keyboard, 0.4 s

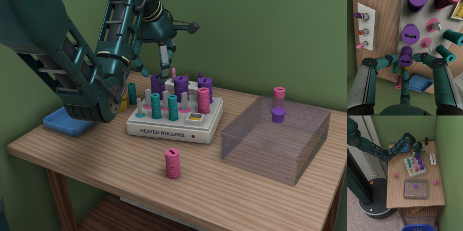R -62 394 936, -3 100 7, -62 3 -78, 41, tips 0 -28 153, 25 14 153, -25 14 152. Camera 1309, -3 49 87, 100 5 0

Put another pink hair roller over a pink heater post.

> d49 r18 s4 e10 l1
